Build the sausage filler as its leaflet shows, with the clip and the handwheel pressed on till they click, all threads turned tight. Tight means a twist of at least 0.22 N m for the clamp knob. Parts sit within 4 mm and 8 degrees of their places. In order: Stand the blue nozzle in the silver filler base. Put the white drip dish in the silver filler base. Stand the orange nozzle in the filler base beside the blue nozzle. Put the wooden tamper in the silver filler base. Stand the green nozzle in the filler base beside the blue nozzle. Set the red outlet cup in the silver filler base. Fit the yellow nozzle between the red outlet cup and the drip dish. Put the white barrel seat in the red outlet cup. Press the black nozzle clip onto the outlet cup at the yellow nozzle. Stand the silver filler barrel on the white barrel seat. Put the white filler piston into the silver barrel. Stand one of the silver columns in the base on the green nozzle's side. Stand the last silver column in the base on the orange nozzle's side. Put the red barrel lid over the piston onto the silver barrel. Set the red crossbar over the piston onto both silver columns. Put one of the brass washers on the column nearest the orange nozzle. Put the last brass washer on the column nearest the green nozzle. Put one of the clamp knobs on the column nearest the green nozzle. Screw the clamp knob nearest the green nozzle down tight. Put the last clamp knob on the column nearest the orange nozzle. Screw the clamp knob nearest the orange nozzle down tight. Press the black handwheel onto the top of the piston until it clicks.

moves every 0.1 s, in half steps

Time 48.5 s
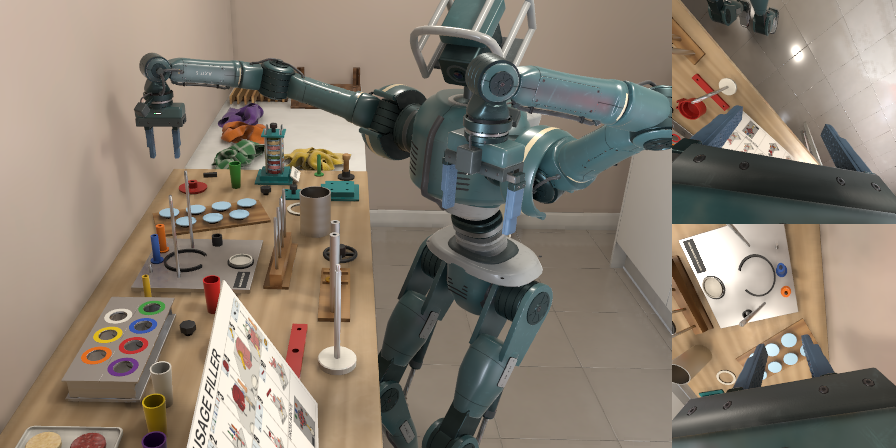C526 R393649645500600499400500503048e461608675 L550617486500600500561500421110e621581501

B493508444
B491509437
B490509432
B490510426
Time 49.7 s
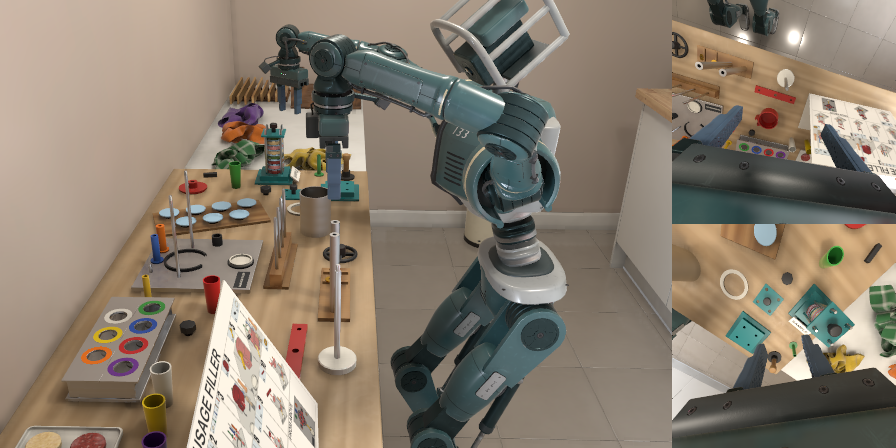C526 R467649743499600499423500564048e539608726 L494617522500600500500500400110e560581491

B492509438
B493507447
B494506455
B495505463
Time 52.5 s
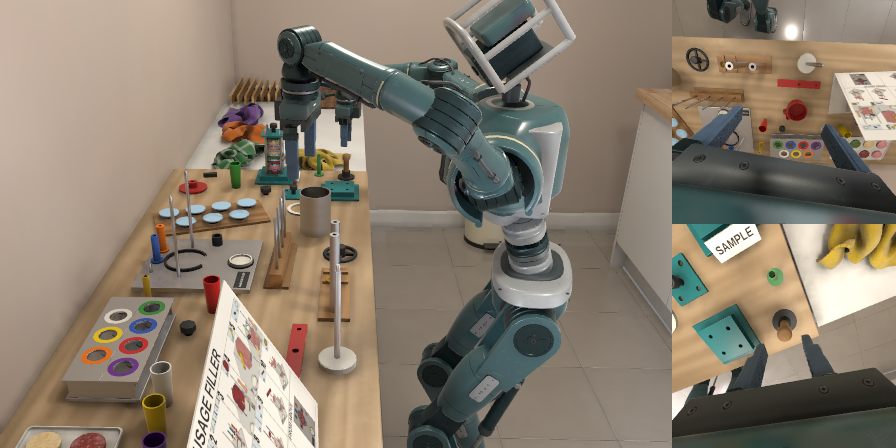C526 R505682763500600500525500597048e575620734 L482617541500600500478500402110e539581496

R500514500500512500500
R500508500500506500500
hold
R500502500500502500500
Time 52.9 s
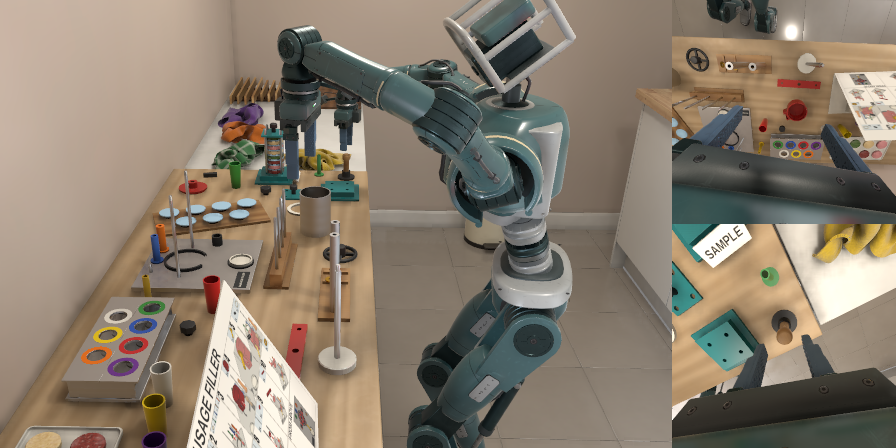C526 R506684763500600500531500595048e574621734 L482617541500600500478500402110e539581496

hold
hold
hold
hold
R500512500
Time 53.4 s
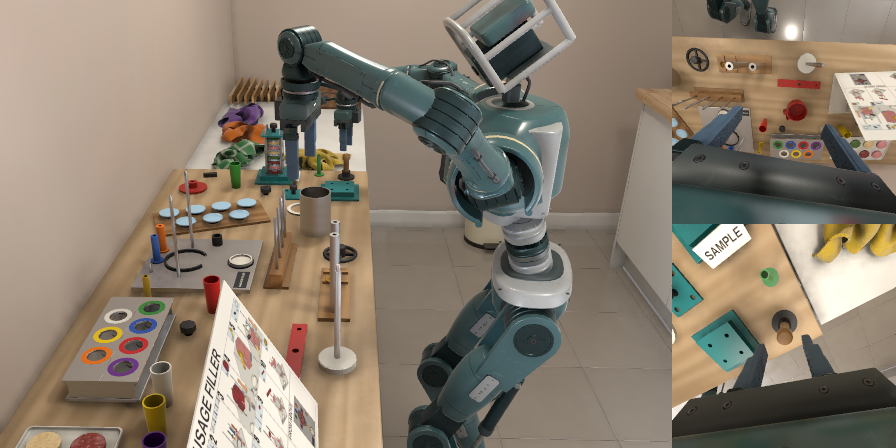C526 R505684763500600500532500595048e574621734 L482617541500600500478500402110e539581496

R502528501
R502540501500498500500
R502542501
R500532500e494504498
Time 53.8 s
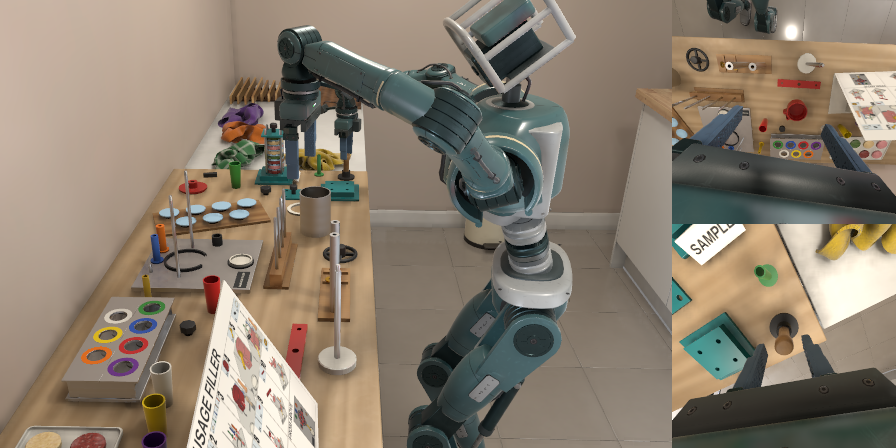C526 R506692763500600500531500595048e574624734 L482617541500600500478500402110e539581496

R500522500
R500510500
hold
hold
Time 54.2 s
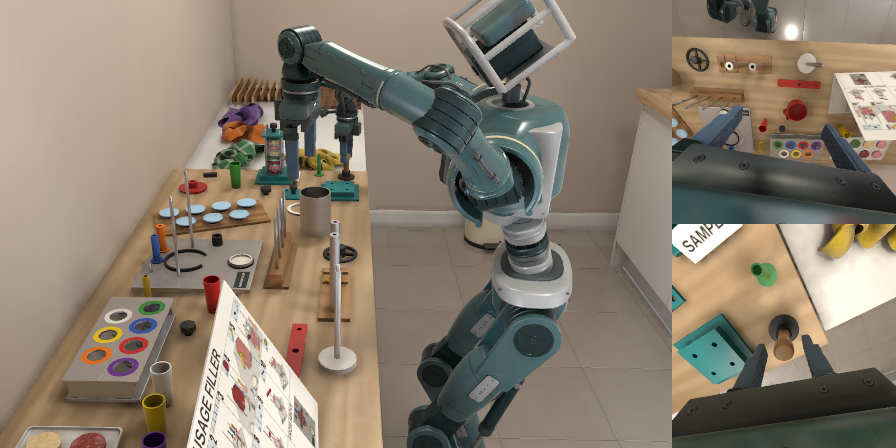C526 R506694763500600500531500595048e573624734 L482617541500600500478500402110e539581496

R500500500500500500460
R500500500500500500460
R500500500500500500460
R500500500500500500466
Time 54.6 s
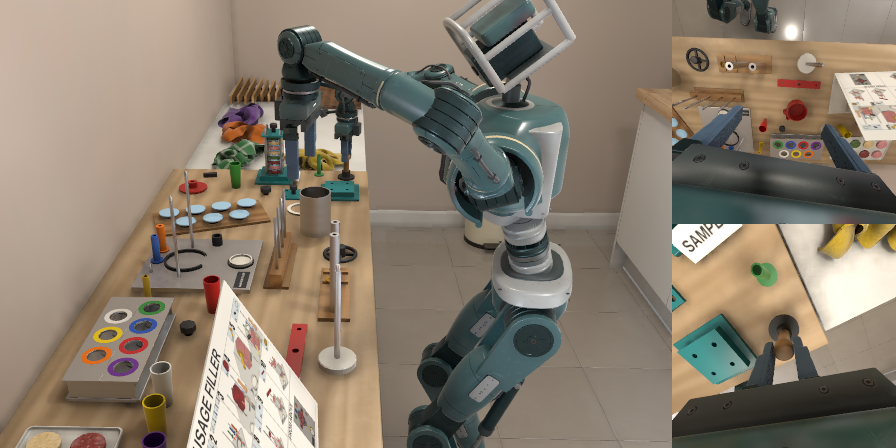C526 R506694763500600500531500595024e573624734 L482617541500600500478500402110e539581496

hold
hold
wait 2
R500484500
R498464499
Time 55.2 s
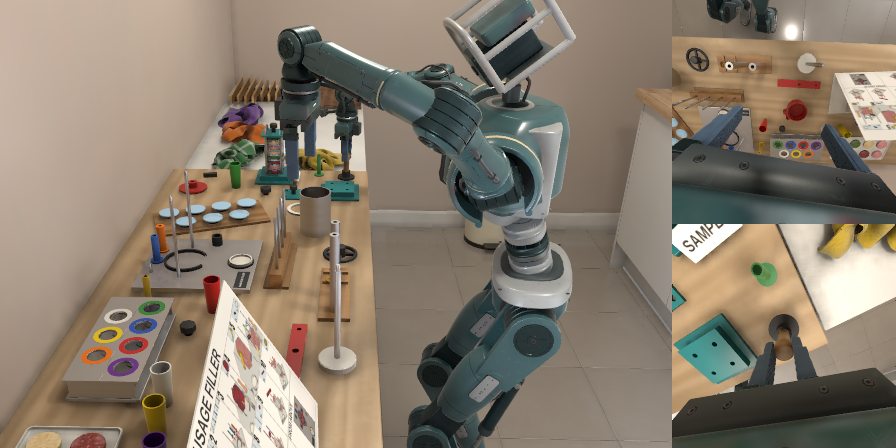C526 R506693763500600500531500595023e573623734 L482617541500600500478500402110e539581496

R496440492
R491424481
R482422460
R474430437
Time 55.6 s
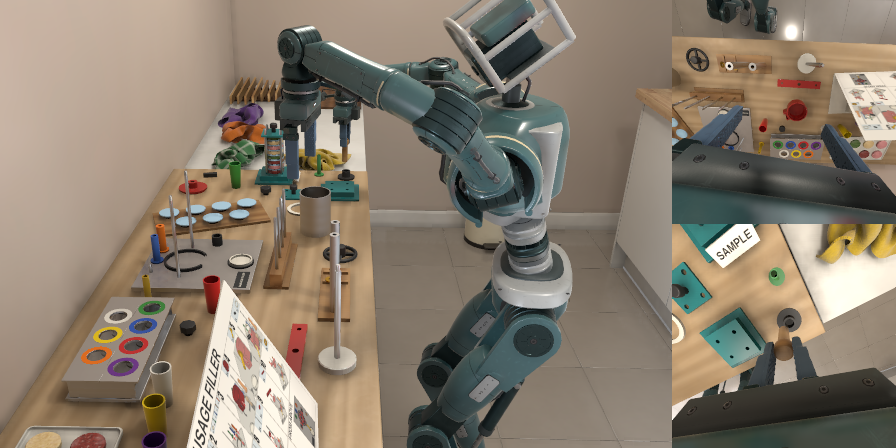C526 R504679758500600500531500595023e575619734 L482617541500600500478500402110e539581496

R466440421
R465450415
R465462410500500500500e475472487
R461474404
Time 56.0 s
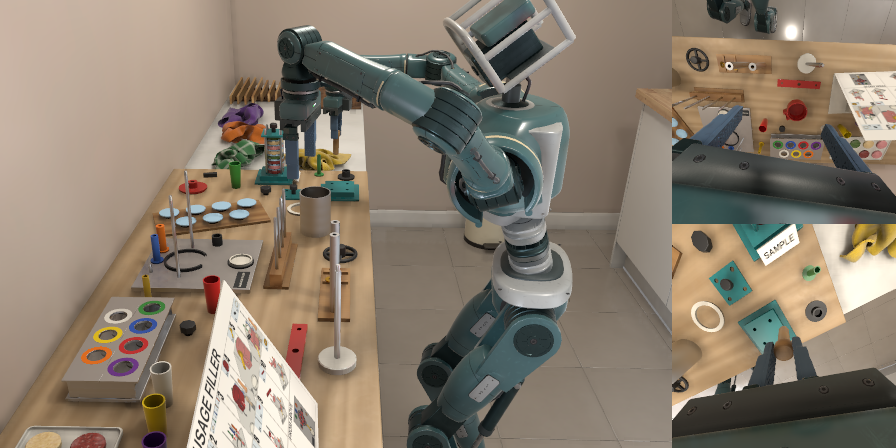C526 R496668740500600500531500595023e571613732 L482617541500600500478500402110e539581496

R461486404
R460492402
R460494402
R459494403500498500500
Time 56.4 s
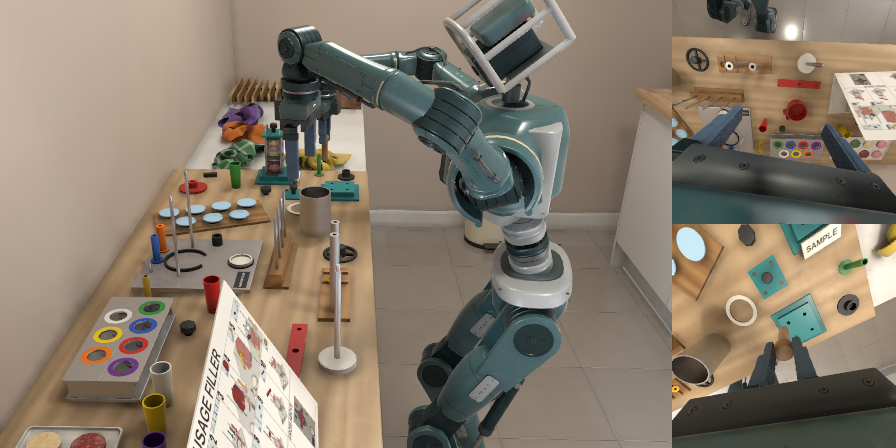C526 R488665719500600500531500595023e563610727 L482617541500600500478500402110e539581496

R461494404
R460494402
R460494402e447484457
R459496403
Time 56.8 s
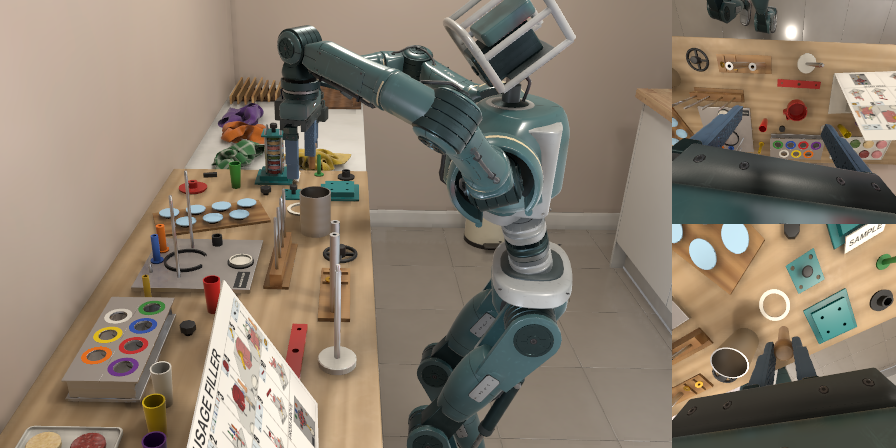C526 R479664698500600500530500595023e551608719 L482617541500600500478500402110e539581496

R461494404
R459494403
R459494403
R460494402
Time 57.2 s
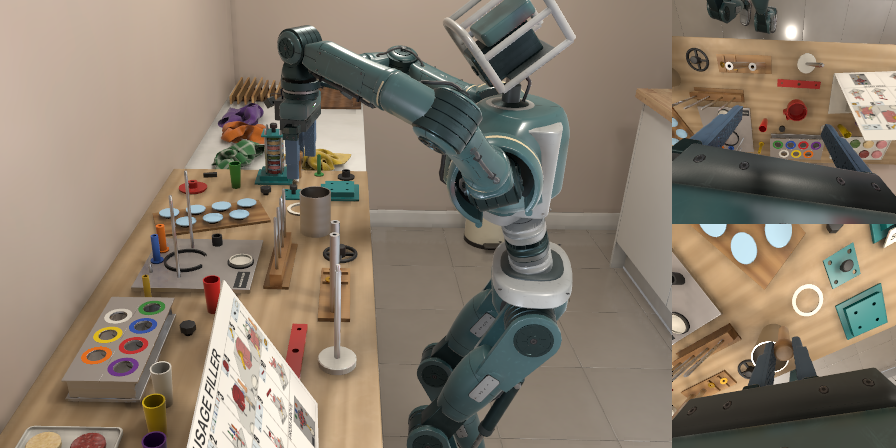C526 R470663677500600500530500595023e539606707 L482617541500600500478500402110e539581496

R460494402
R461496404
R462496410500498500500
R466494421
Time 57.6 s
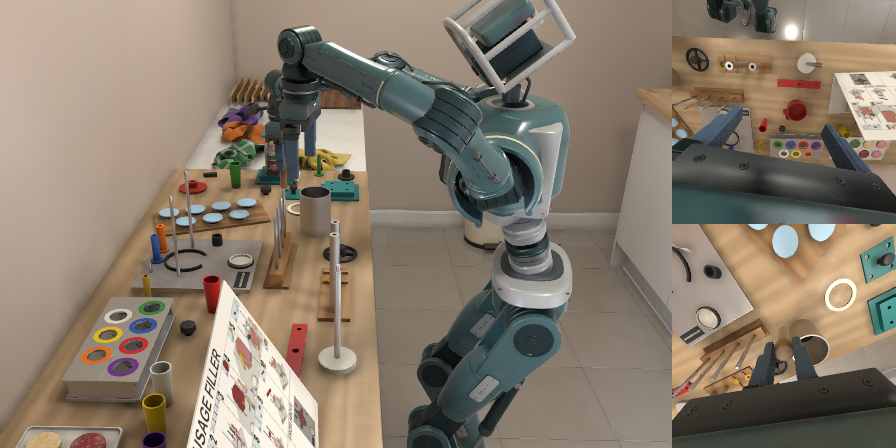C526 R462662657501600501530499596023e529607690 L482617541500600500478500402110e539581496

R476496441
R486498465
R493498482
R496500492499500502500
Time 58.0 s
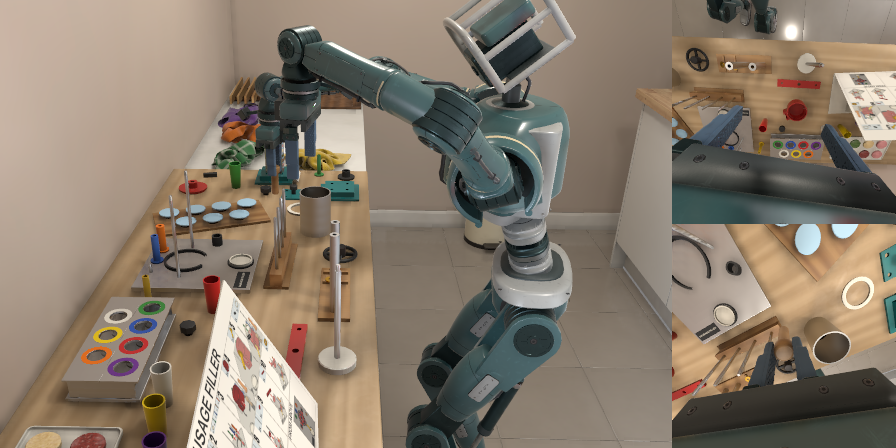C526 R458661648501600500529499596023e526608681 L482617541500600500478500402110e539581496

R498500496
hold
hold
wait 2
B504502500
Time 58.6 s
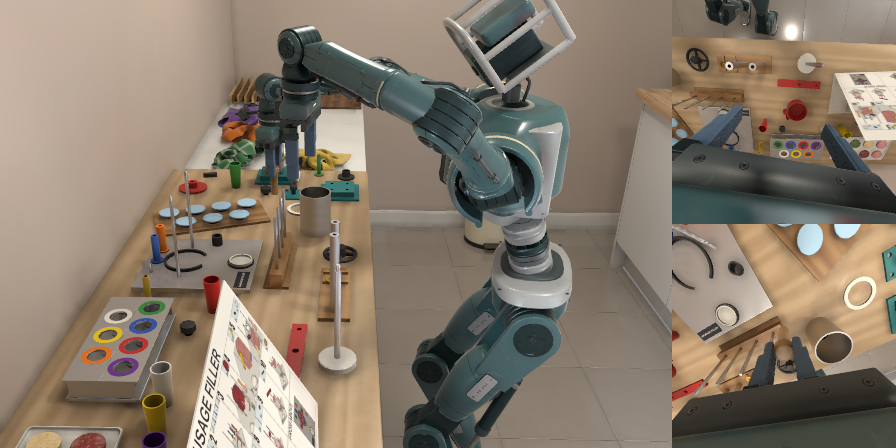C526 R458661647500600500529500596023e526608681 L482617541500600500478500402110e539581496

B513507500
B527514500
B540520501
B548525501
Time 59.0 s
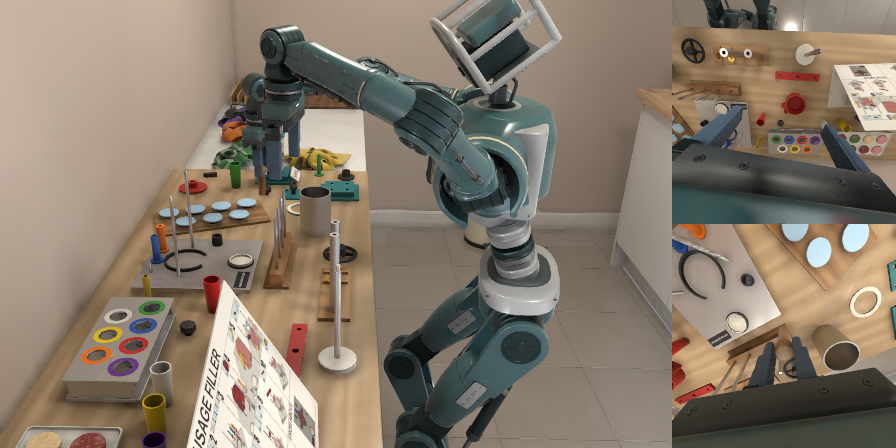C526 R448661644499600500529500596023e515608678 L472616538500600500478500402110e528581493

B551527501
B548525500
B541521500
B530515500
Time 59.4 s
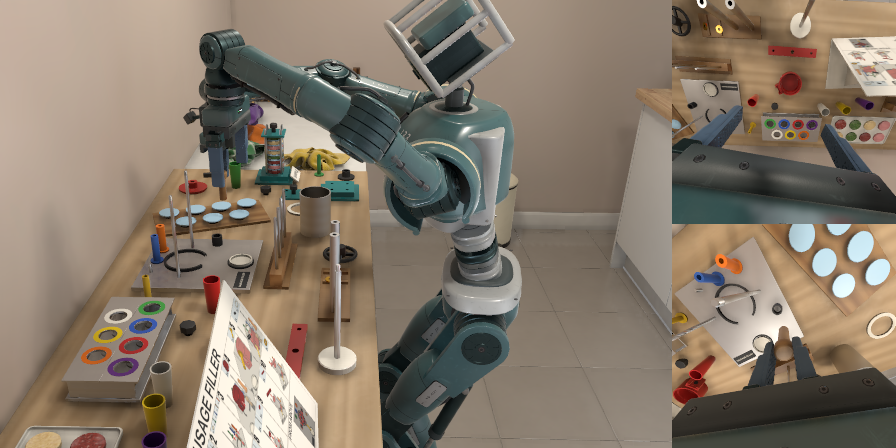C526 R424661638500600500529500596023e492608672 L448617532501600500478500402110e506581487

B517509500
hold
hold
hold
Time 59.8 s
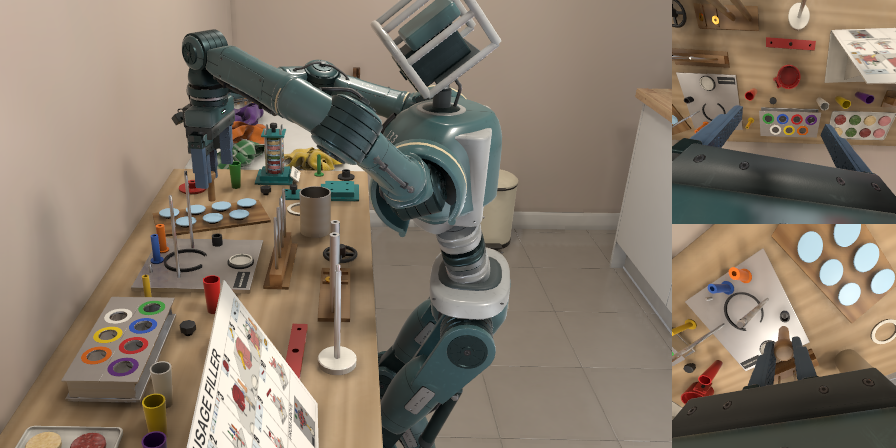C526 R420661637500600500529500596023e487608670 L444617531500600500478500402110e501581486

hold
hold
hold
hold
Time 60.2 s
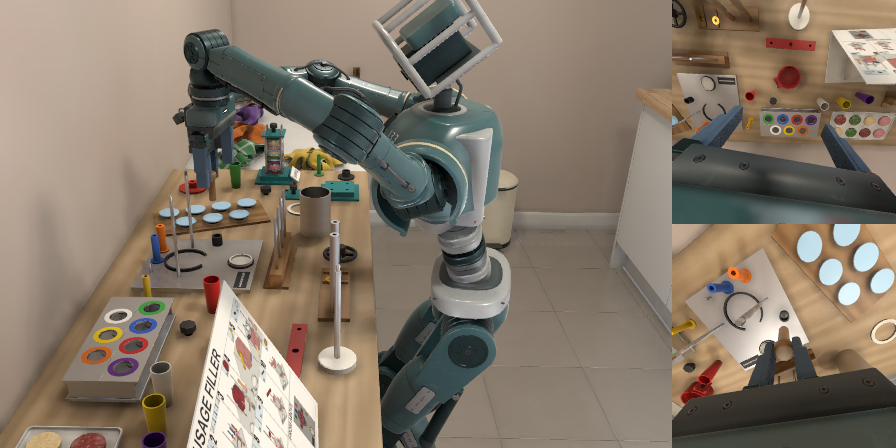C526 R420661637500600500529500596023e488608670 L444617531500600500478500402110e502581486

hold
hold
R500512500
R502528501
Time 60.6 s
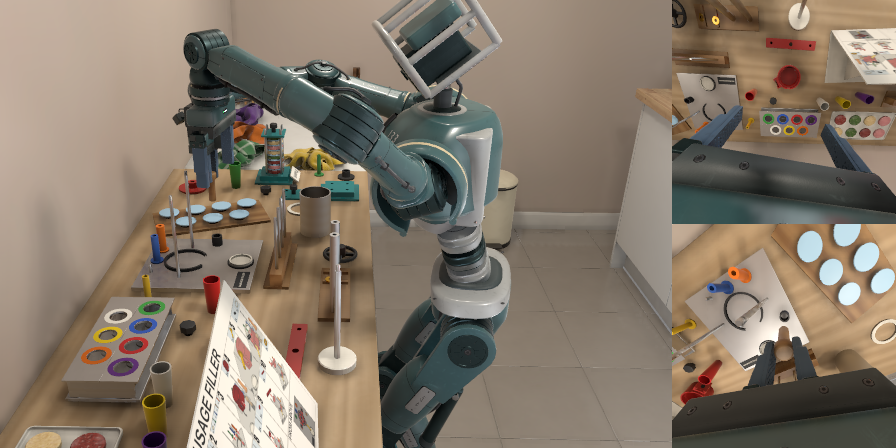C526 R420662637500600500529500596023e488608671 L444617531500600500478500402110e502581486

R502552501
R503568500
R503574500
R503568500
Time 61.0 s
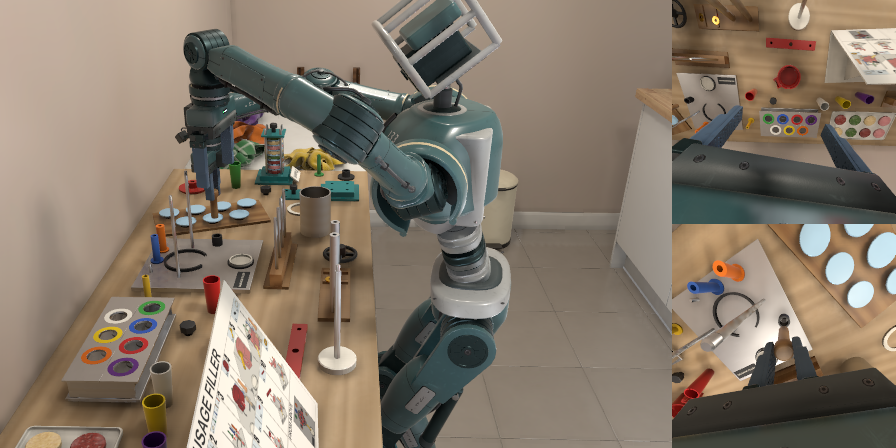C526 R421675637500600500529500596023e487614672 L444617531500600500478500402110e502581486

R502550501
R500530500
R500516500
hold
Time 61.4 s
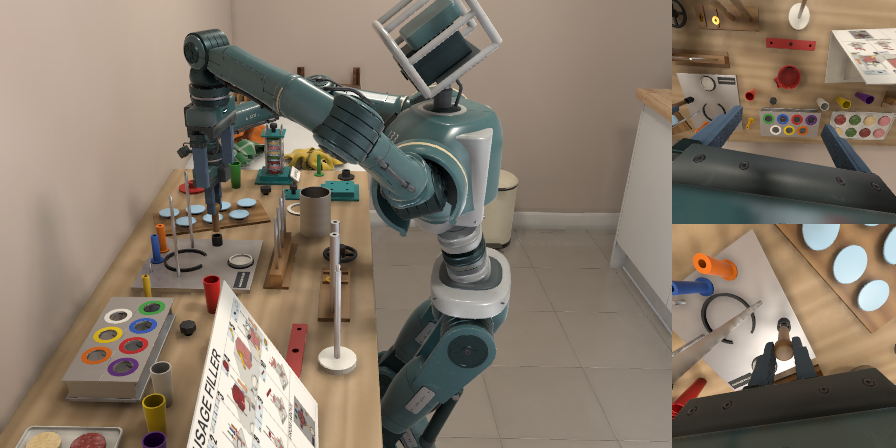C526 R421683637500600500529500596023e486618673 L444617531500600500478500402110e502581486

R500502500
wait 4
R500502500
R500506500498500499500
R500512500
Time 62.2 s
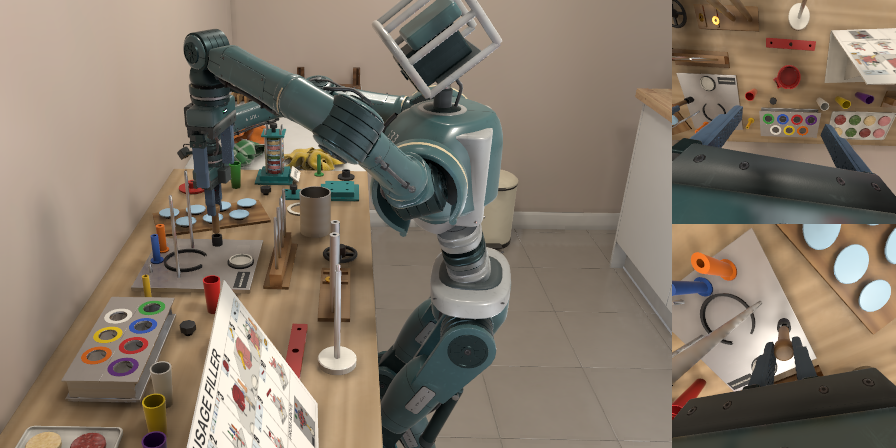C526 R421684637500600500529500596023e486619673 L444617531500600500478500402110e502581486

R500512500
R502512501
R502510501
R500512500
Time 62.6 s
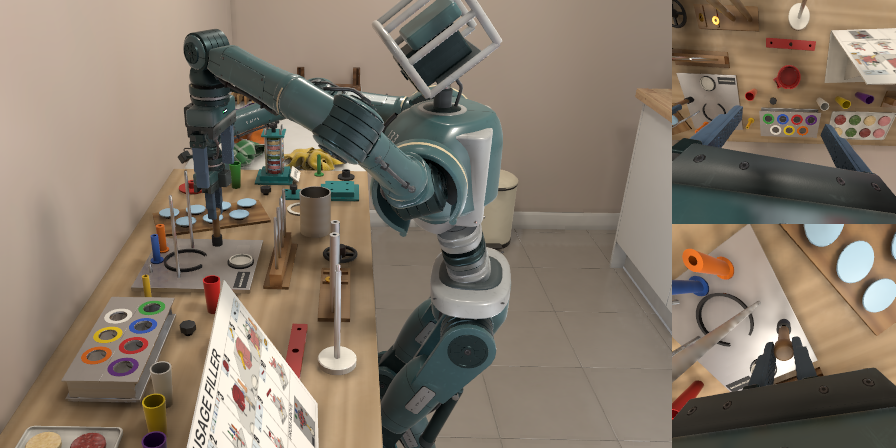C526 R421686637500600499529500596023e486620673 L444617531500600500478500402110e502581486

R500512500
R500512500
R500510500
R500510500
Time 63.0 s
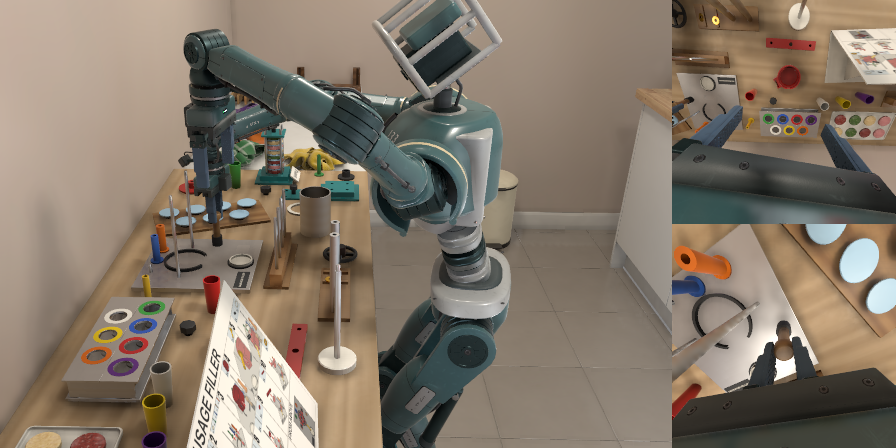C526 R421689637500600499529500596023e486621673 L444617531500600500478500402110e502581486

R500512500
R500512500
R500512500
R500510500
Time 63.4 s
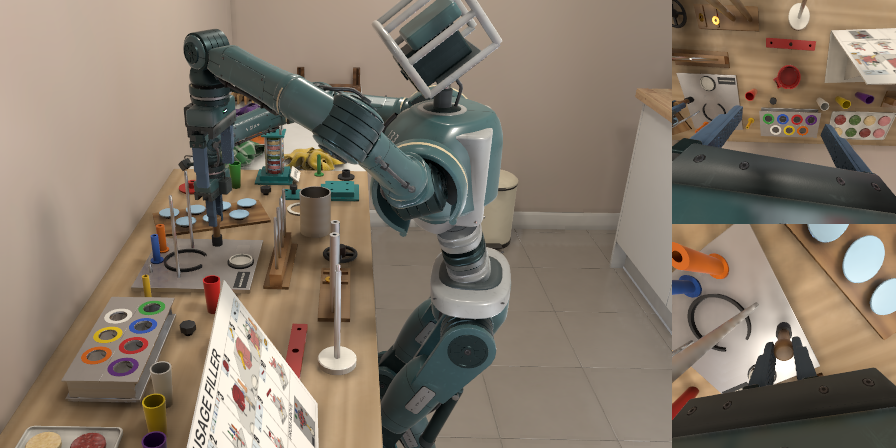C526 R421692637500600500529500596023e486623673 L444617531500600500478500402110e502581486

R500510500
R500506500
R500504500
hold
hold
R500500500
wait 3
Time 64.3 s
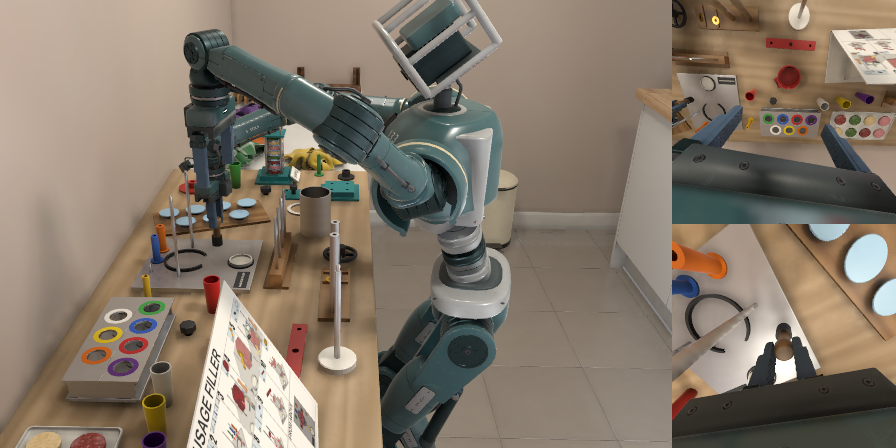C526 R421692637500600500529500596023e486623673 L444617531500600500478500402110e502581486

R500500500500500500514
hold
hold
hold
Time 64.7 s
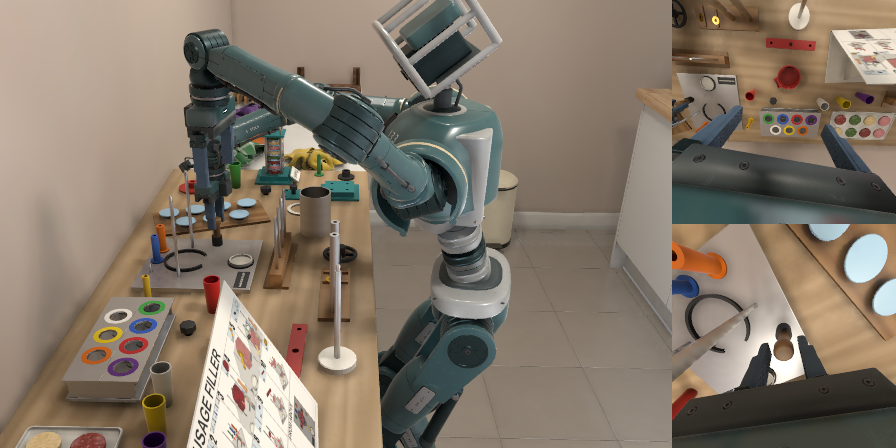C526 R421692637500600500529500596037e486623673 L444617531500600500478500402110e502581486

R500498500
R500484500
R500464500
R500434500
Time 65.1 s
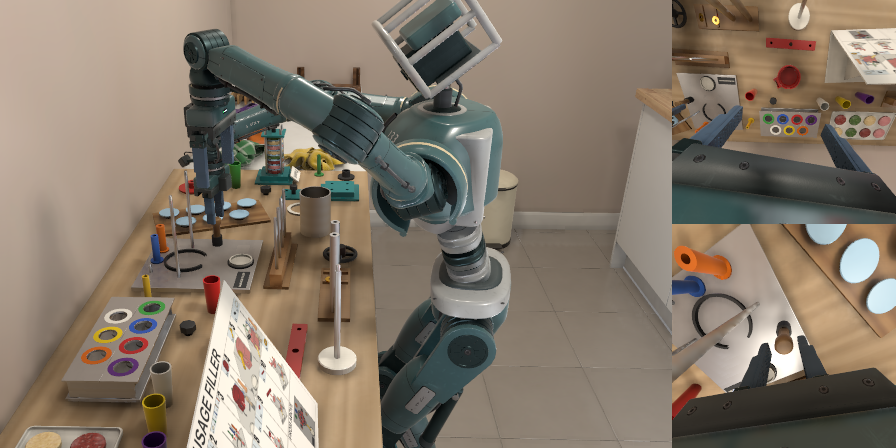C526 R421687637500600500529500596037e486621673 L444617531500600500478500402110e502581486

R500410500
R497394500
R497388500
R500388500
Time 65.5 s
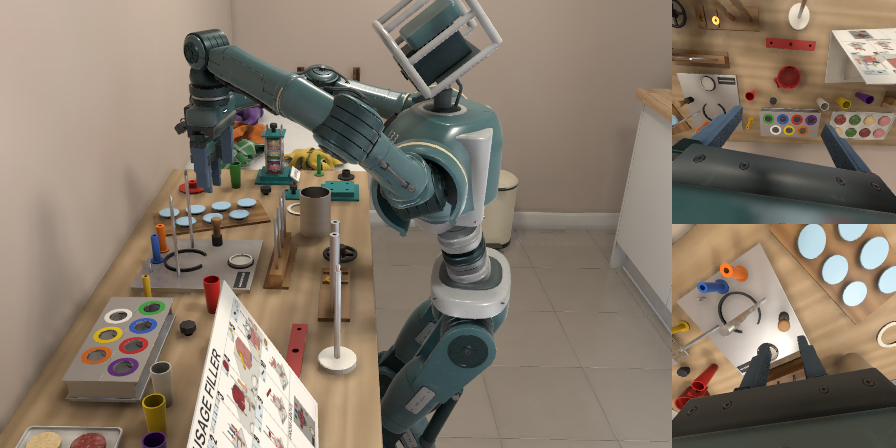C526 R421664637500600499529501596037e487611672 L444617531500600500478500402110e502581486

R502392504
R511412523
R520436544
R534468572
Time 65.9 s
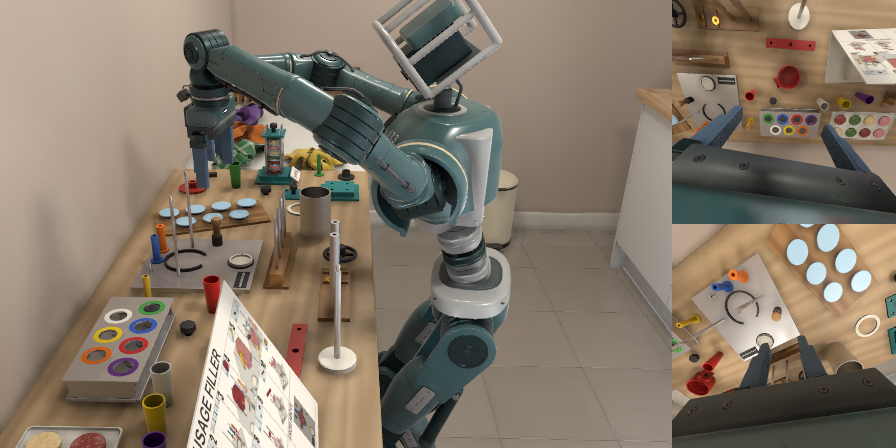C526 R424647644500600499529500596037e490603674 L444617531500600500478500402110e502581486

R544490592
R547504601
R549506603
R548508600501502498500e556500576
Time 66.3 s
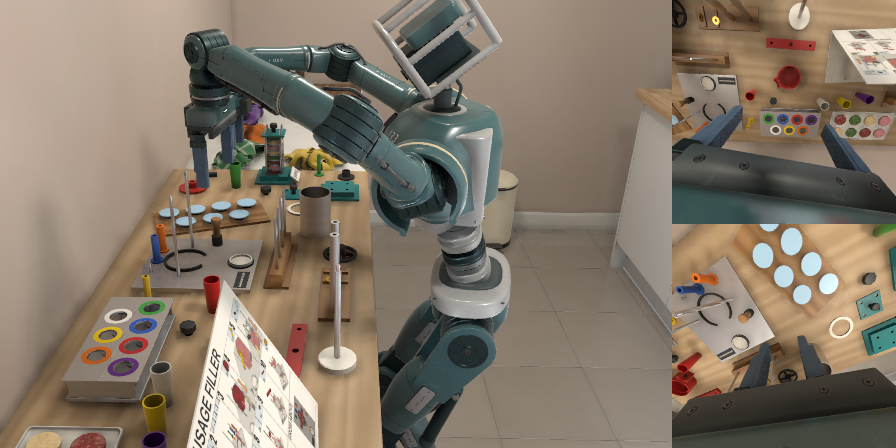C526 R434648665500600499529501596037e501602694 L444617531500600500478500402110e502581486

R548508600e559500568
R549506603
R549506603
R550506604
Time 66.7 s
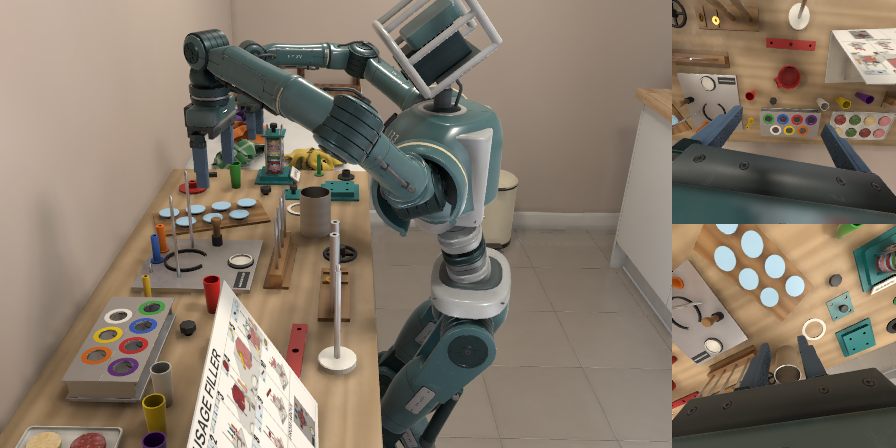C526 R445649687501600500530500595037e514603708 L444617531500600500478500402110e502581486

R550506601
R548506600
R547508601
R547508601
